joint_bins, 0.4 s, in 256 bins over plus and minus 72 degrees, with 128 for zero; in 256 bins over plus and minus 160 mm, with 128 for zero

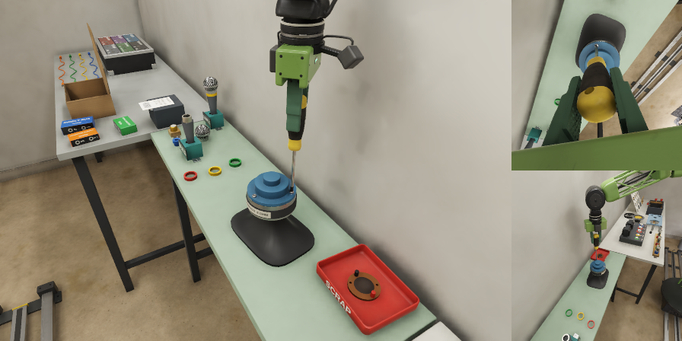R joints 9 42 69 1 69 -103, 993 -149 278, 0 1 -100, -100 -6 -1, 32. Torso joints 579. Base. Camera 504 -286 530, 75 33 -57, 39 -92 -2

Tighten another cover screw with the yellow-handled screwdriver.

128 128 129 127 127 189 0 128 128 128 128
